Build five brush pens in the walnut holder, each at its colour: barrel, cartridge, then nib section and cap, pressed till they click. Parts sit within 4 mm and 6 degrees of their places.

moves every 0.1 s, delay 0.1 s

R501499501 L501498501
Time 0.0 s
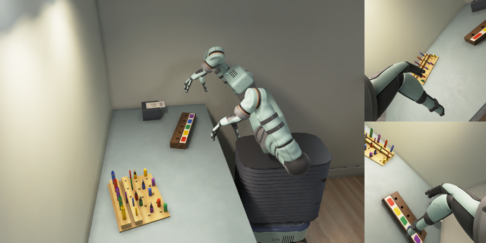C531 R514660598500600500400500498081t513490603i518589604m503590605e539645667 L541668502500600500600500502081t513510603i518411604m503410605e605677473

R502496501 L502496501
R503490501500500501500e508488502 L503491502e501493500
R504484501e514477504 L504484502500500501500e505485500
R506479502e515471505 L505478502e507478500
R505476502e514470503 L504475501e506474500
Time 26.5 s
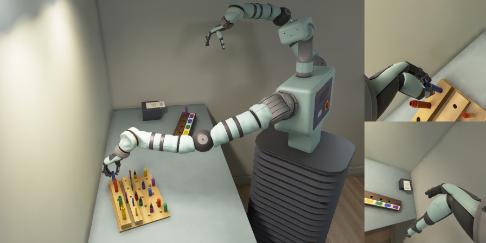C531 R537610621500600500421500562081t513490603i518589604m503590605e622580641 L422712499500600500598500520014t513473605i520448606m505447606e519667496

Lt500494499i500507499m500506499
Lt500497499i499502499m500502499
Lt500493497i499503498m500503498
Lt501490497
Lt501491497
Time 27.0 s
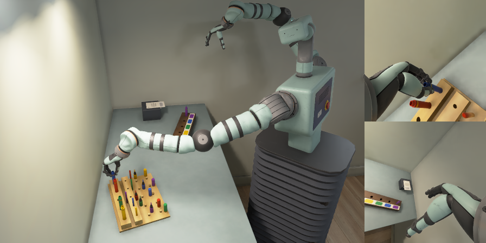C531 R537610621500600500421500562081t513490603i518589604m503590605e622580641 L422712499500600500598500520008t513471605i520452605m506451606e519667496

L502494501i499504499m499504498
L502489500
L502483500
L503479500
L506479507500501500500
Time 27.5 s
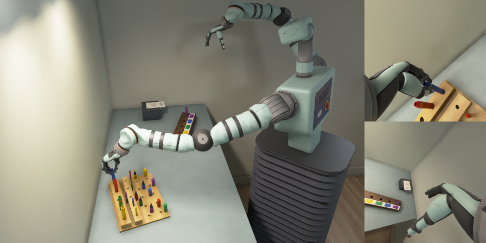C531 R537610621500600500421500562081t513490603i518589604m503590605e622580641 L421707499500600500598500520007t513470604i521451605m505451605e518667496

L513483520500503500500
L520488532500505500500e508515493
L524491540501507500500
L526493545501508500500
L527494547500507499500
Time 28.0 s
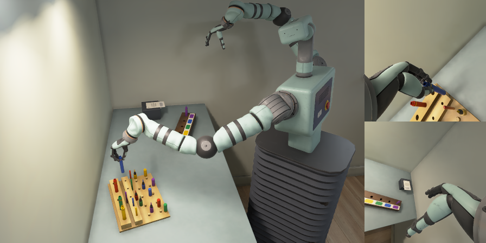C531 R537610621500600500421500562081t513490603i518589604m503590605e622580641 L430701514499600500599501511007t513470604i521451605m505451605e522672492

L527495547500507499500
L526496546500508500500
L526496546501508500500
L527496547501508499500
L527497547500508499500
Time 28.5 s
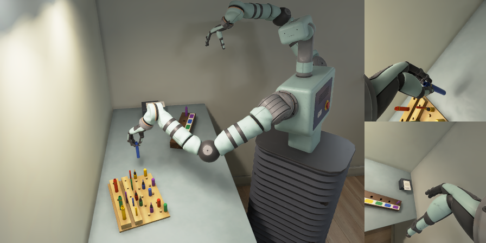C531 R537610621500600500421500562081t513490603i518589604m503590605e622580641 L445699539499600500600501497007t513470604i521451605m505451605e525681496

L526497546500507500500
L526497545500507500500
L526496545500508499500
L526497545501508499500
L526498546501507500500e500503523
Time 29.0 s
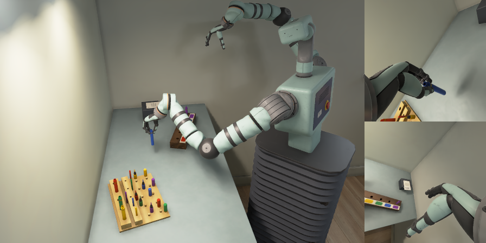C531 R537610621500600500421500562081t513490603i518589604m503590605e622580641 L459699564500600499599500483007t513470604i521451605m505451605e526686507

L526498546500507500500
L526498545500508500500
L526498545500508500500
L526498546500507500500
L526498546501507499500
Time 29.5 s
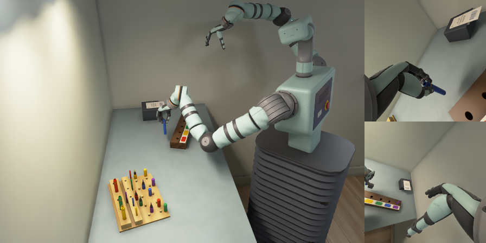C531 R537610621500600500421500562081t513490603i518589604m503590605e622580641 L474699589500600499595500469007t513470604i521451605m505451605e528687521

L526499545501508499500
L527500545500508500500
L526500545500507500500t500493498
L526500545501507500500e505491528
L526501545501507500500e505490527
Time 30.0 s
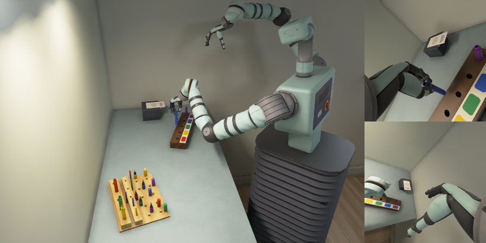C531 R537610621500600500421500562081t513490603i518589604m503590605e622580641 L488699614500600499590499456007t513470604i521451605m505451605e531686538

L523503539501507500500
L517505528501506500500
L510503517
L506501508500502500500
L503499502
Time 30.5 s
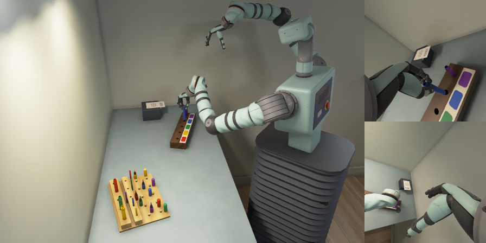C531 R538610621500600500421500562081t513490603i518589604m503590605e622580641 L498702630500600500585500448007t512470604i521451605m505451605e535683549

L502499500
hold
hold
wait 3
L500499498
L499499498
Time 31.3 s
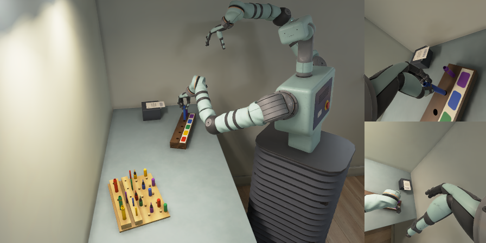C531 R538610621500600500421500562081t513490603i518589604m503590605e622580641 L498702630500600500585500447007t512470604i521451605m505451605e535682549

hold
hold
hold
L501500500
L500502501
L500504500
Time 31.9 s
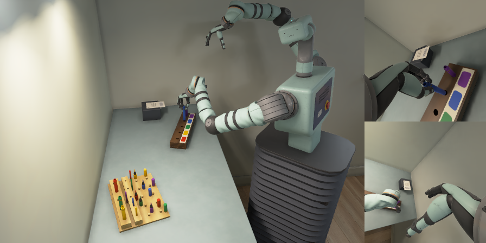C531 R538610621500600500421500562081t513490603i518589604m503590605e622580641 L497703630500600500585499447007t512470604i521451605m505451605e535682549

L501504499
L501504499
L501503500
hold
hold
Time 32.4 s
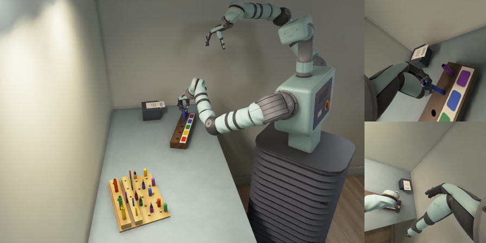C531 R538610621500600500421500562081t513490603i518589604m503590605e622580641 L497706630500600500585499447007t512470604i521451605m505451605e535683549

hold
L502506498
L503513498
L502513498
L502509499
L501503499
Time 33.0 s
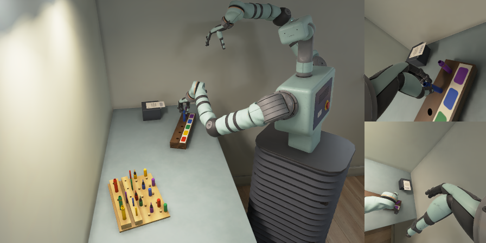C531 R538610621500600500421500562081t513490603i518589604m503590605e622580641 L498711630500600500585499447007t512470604i521451605m505451605e536685547

Li498505498m500503499
hold
hold
Lt500496499i500502499m500502499
L501497500t501500500i501500500m500501500
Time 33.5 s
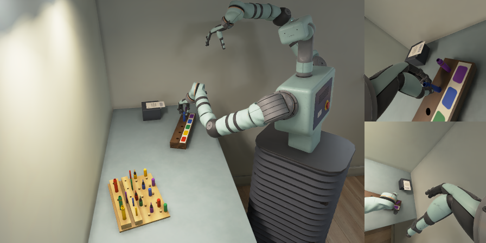C531 R538610621500600500421500562081t513490603i518589604m503590605e622580641 L498712630500600500585499447007t512471605i520451605m505451605e536686547

Lt500501500i501499500m500499500
L501497500t500501500i500498500m500498500
L501497499t500502500i500498500m500497500
L501495499t500503500i500497500m500497500
L501487499t500508500i500492500m500492500
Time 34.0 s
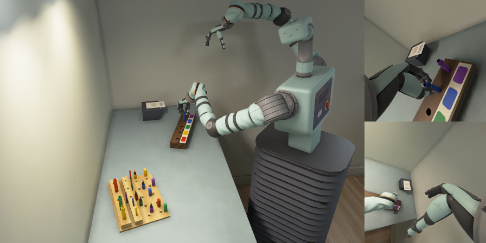C531 R538610621500600500421500562081t513490603i518589604m503590605e622580641 L498711630500600500585499447012t512473605i520449605m505448606e536685547

L501479497m500494500
L497480485500497500500
L491486471500495501500e494504482
L487491459500493500500e493508473
L485494451500492500500
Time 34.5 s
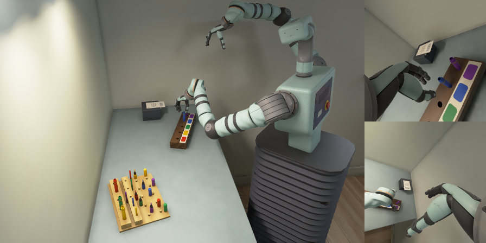C531 R538610622500600500421500562081t513490603i518589604m503590605e622580641 L495704624500600500587500450026t512480605i520442605m505442606e534686544

L484495448500492500500
L484496449499492500500
L484496449499492500500
L484496449500492500500
L485497449499492500500e498503467
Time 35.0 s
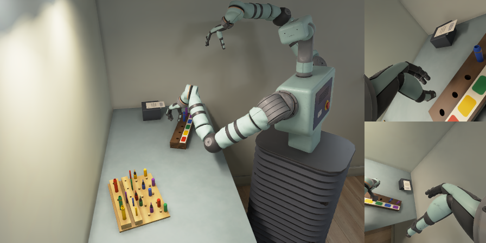C531 R537610621500600500421500562081t513490603i518589604m503590605e622580641 L484701594500600501594500465027t512481605i520441605m505442606e532692526

L485498449499492500500
L484498449500492500500
L484497450499492500500
L485497450499492500500
L485498450500492500500
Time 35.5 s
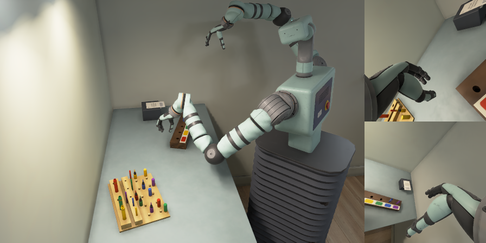C531 R537610621500600500421500562081t513490603i518589604m503590605e622580641 L474701566500600500598500480027t512481605i520441605m505442606e532693508

L484498450500492500500
L484498450499491500500
L485498450499492500500
L485498450499492500500
L485499450499492500500
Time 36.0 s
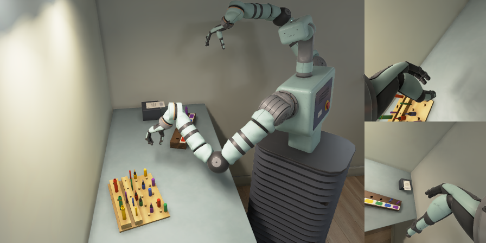C531 R537610621500600500421500562081t513490603i518589604m503590605e622580641 L464701538500600500600500495027t512481605i520441605m505442606e534692492

L485499450499492501500
L484498450500492501500
L484499450500492500500
L485499450499492500500
L485499450499492501500
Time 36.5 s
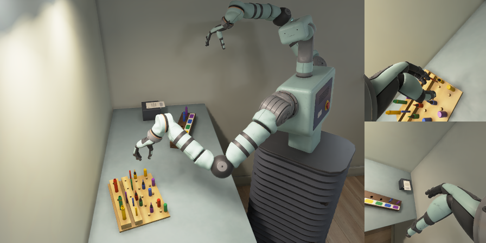C531 R537610621500600500421500562081t513490603i518589604m503590605e622580641 L454701510501600501599499510027t512481605i520441605m505442606e536687480

L485499450500492501500
L485500450500491501500
L485500450499491501500
L485501451499492500500
L485502451499492500500
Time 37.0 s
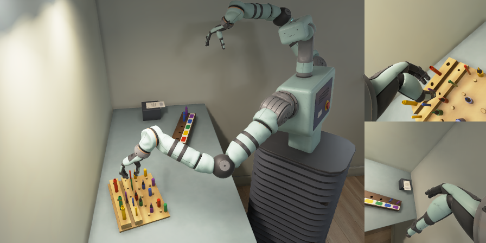C531 R537610621500600500421500562081t513490603i518589604m503590605e622580641 L444702482500600501597500526027t512481605i520441605m505442606e536681473

L485503452499492501500
L488504462499494501500
L493506474499496501500
L497511487
L500515497
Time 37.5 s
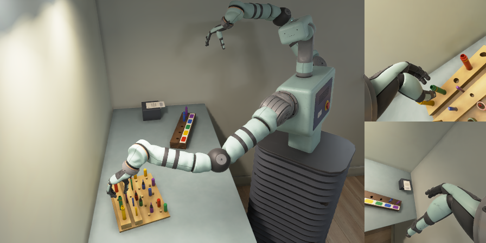C531 R537610621500600500421500562081t513490603i518589604m503590605e622580641 L436706462500600500593500536027t512481605i520441605m505442606e532673472

L502513501500499500500
L502509501
L501504501
hold
L502498500
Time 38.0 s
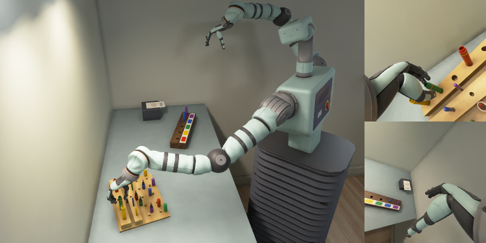C531 R537610621500600500421500562081t513490603i518589604m503590605e622580641 L436712462500600500593500537027t512481605i520441605m505442606e532675473

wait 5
L502497502
hold
hold
hold
Lt500493500i500505500m500506500
L502498501
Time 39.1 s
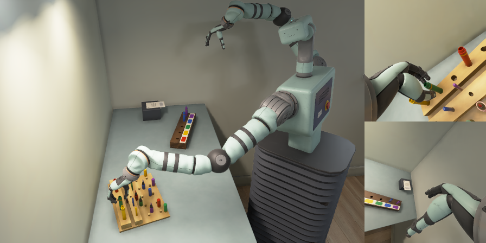C531 R537610621500600500421500562081t513490603i518589604m503590605e622580641 L436712462500600500593500537027t512481605i520441605m505442606e532675473

Lt500494500i500505500m500506500
Lt500494500i500505500m500506500
Lt500495500i500505500m500506500
Lt500494500i499505500m500506500
Lt500499499i499505500m500501499
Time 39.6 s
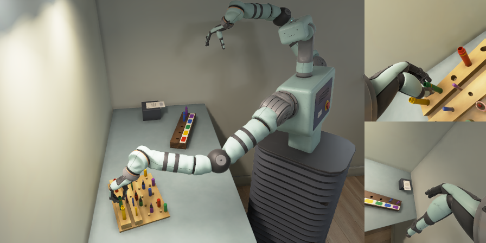C531 R537610621500600500421500562081t513490603i518589604m503590605e622580641 L436712462500600500593500537010t512472605i521449605m505450606e532675473

Lt500497499i500503500m500503499
Lt501492498i500502499m500504498
Lt501490497m500505498
L502495501t501492498
L502489501
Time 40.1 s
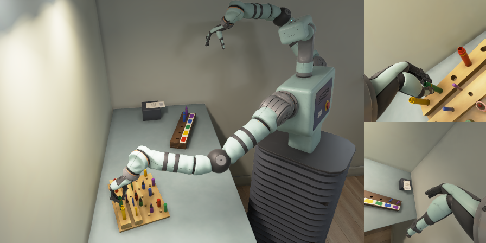C531 R537610621500600500421500562081t513490603i518589604m503590605e622580641 L436712462500600500593500537008t513471605i521451606m505452606e532675473

L502483500i499503499
L502479500t500493498
L503474503500502500500
L504467508500505500500
L508463517500507500500
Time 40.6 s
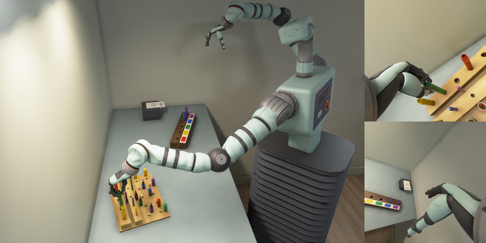C531 R537610621500600500421500562081t513490603i518589604m503590605e622580641 L437703463500600500593500536007t513471605i520451606m505452606e532673472

L512463531500508500500
L516469541500509500500
L518477547500509500500t499492498i499504499
L519483551500509500500t499491498m500505498
L519488552501510499500
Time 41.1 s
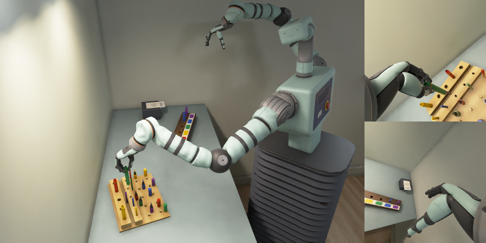C531 R537610621500600500421500562081t513490603i518589604m503590605e622580641 L443687480499600499598501521007t513471605i520451606m505452606e533674471

L520492553501510499500t500491497
L520495554501510499500
L520496553501509500500
L520498553501509500500
L520500553501510499500
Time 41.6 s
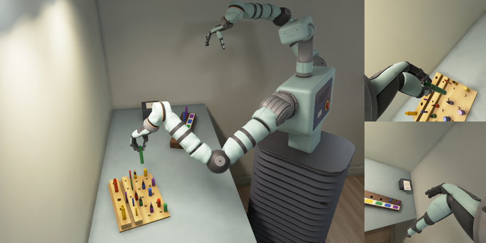C531 R537610621500600500421500562081t513490603i518589604m503590605e622580641 L454683508499600499600501504007t512471605i520451606m506451606e532678476

L520501554501510499500
L520502554501510500500
L520503553501510500500
L520504553501509499500
L519504553501509499500
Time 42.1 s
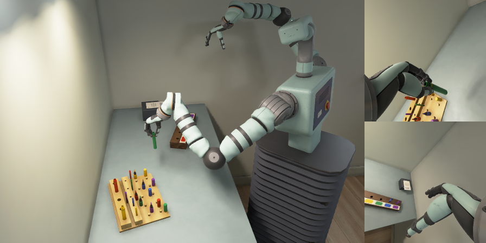C531 R537610621500600500421500562081t513490603i518589604m503590605e622580641 L465685537499600499599501485007t512471605i520451606m506452606e529681486

L519505553500510500500e494508530
L520506552500510500500e496508532
L520506552501509500500e497507532
L520506551501509500500
L520507551501510500500
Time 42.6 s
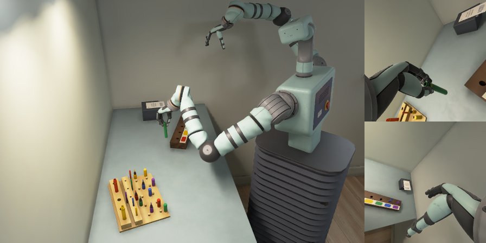C531 R537610621500600500421500562081t513490603i518589604m503590605e622580641 L476689565500600499595500469007t512471605i520451606m506452606e526684502

L520508551501510500500
L519509551500509500500
L519510551500509500500
L519511550501509500500
L519511549501509500500
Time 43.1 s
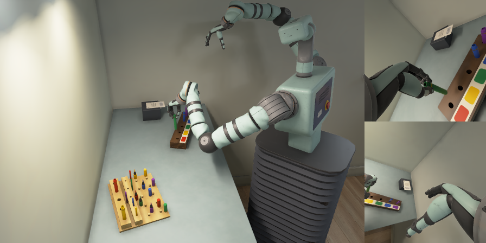C531 R537610621500600500421500562081t513490603i518589604m503590605e622580641 L487695593500600499588500452007t512471605i520451606m506452606e527686520

L517512543501509500500t502491498
L513512532501507500500
L508508519501505500500
L504503509
Lt501492497m499504498
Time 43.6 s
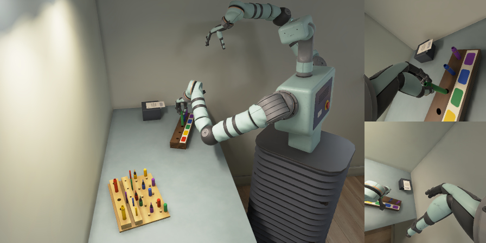C531 R538610621500600500421500562081t513490603i518589604m503590605e622580641 L495701614500600500580500440007t513471605i520451606m506452606e529686533

L501499500t500494498
L501499500
Lm500503499
Lt501493498
hold
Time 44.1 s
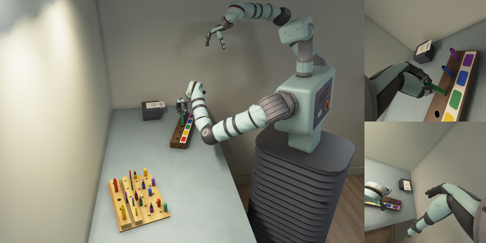C531 R537610621500600500421500562081t513490603i518589604m503590605e622580641 L495702615500600500580500440007t513471605i520451606m505452606e529686533

hold
hold
hold
L501499499
hold
hold
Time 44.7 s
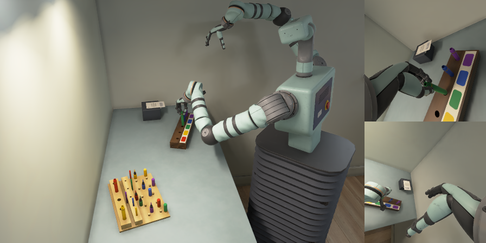C531 R537610621500600500421500562081t513490603i518589604m503590605e622580641 L495702614500600500580500440007t513471605i520451606m505452606e529686533

hold
L499499499
L497501498
L498503498
L500504499
L501504500
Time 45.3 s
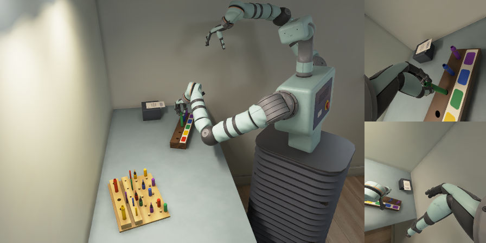C531 R537610621500600500421500562081t513490603i518589604m503590605e622580641 L494704614500600500580500440007t513471605i520451606m505452606e529686532

L502503500
hold
L501499500
hold
hold
L503506500t500493498
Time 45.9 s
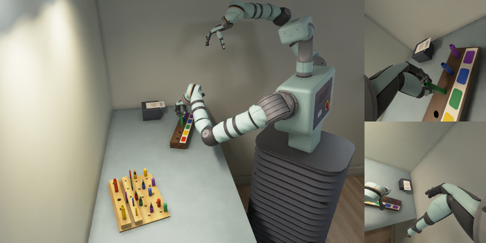C531 R537610621500600500421500562081t513490603i518589604m503590605e622580641 L494706614500600500580500440007t513471605i520451606m505452606e530687532

L504513500
L504513500
L502508499
L501503500
hold
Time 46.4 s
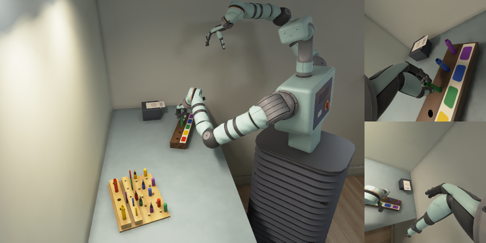C531 R537610621500600500421500562081t513490603i518589604m503590605e622580641 L494711614500600500580500440007t512471605i520451606m505452606e531689531

hold
hold
L501498499t500497499i500502499m500501499
L501497499t500499500i500501500m500501500
Lt500501500i500499500m500499500
L501497500t500501500i500498500m500498500
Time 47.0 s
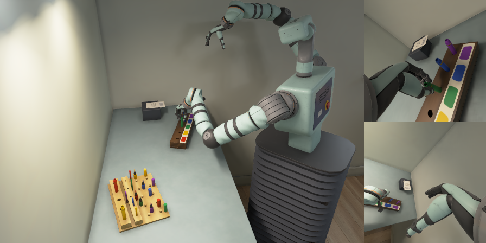C531 R537610621500600500421500562081t513490603i518589604m503590605e622580641 L494711614500600500580500440008t512472605i521450606m505452606e531689531

L502497500t500502500i500497500m500497500
L502495500t500503500i500497500m500497500
L501487500t500507500i500493500m500492500
L500479497500499501500t500507499i499493499m500492499
L497481484500497501500
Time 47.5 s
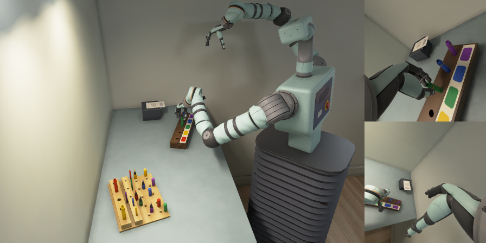C531 R537610621500600500421500562081t513490603i518589604m503590605e622580641 L494709614500600500580500440017t512476605i521446606m505447606e531688531

L492486469500494500500i500498500
L488490457500492500500t501501500
L486493450499490500500
L486495447499489499500
L486496447500490500500
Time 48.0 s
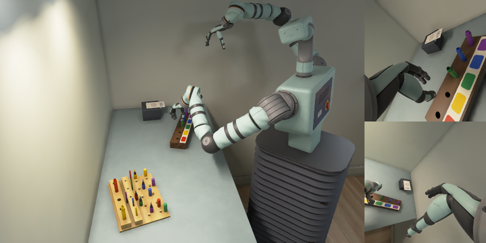C531 R537610621500600500421500562081t513490603i518589604m503590605e622580641 L489702597499600500587501450028t513481604i520441605m505441605e529689520

L486497447500490500500
L485497447499490500500
L485497447499490500500
L486497447499489500500
L486497447499489500500
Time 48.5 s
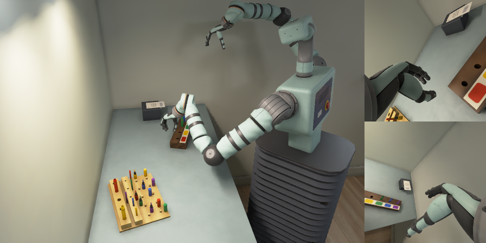C531 R537610621500600500421500562081t513490603i518589604m503590605e622580641 L479701567500600501594500467028t513481604i520441605m505441605e531690499

L486497448499490500500
L486498448500490500500
L486498447500490500500
L486498447499490500500
L486498448499489500500
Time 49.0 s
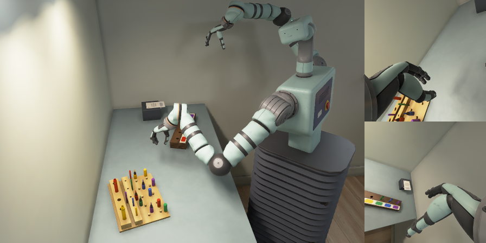C531 R537610621500600500421500562081t513490603i518589604m503590605e622580641 L470701538500600501599500486028t513481604i520441605m505441605e536688482

L486498448499490501500
L486498448499490501500
L486498447499490500500
L487499448500490500500
L486499448499489501500
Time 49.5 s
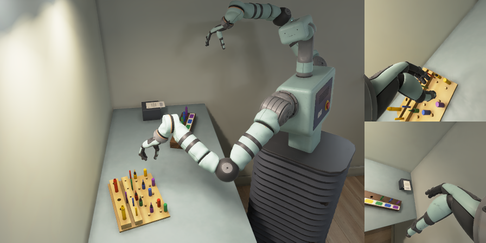C531 R537610621500600500421500562081t513490603i518589604m503590605e622580641 L460701509500600500600500506028t513481604i520441605m505441605e540683470

L486500447499489501500
L486500448499490500500
L486500448499490500500
L486500448499490501500
L486501448499490501500
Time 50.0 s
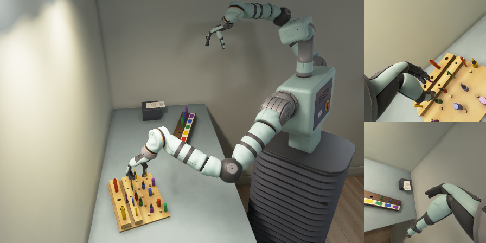C531 R537610621500600500421500562081t513490603i518589604m503590605e622580641 L451702480500600500597499525028t513481604i520441605m505441605e542679464

L486502448499489500500
L487503450500490500500
L490504460499492501500
L493506473499494501500
L497511487
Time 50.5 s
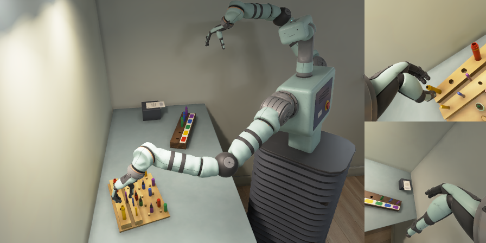C531 R537610621500600500421500562081t513490603i518589604m503590605e622580641 L443704453500600501591499542028t513481604i520441605m505441605e537672464

L500516497
L501514501
L502508501
L502503501
L502500501
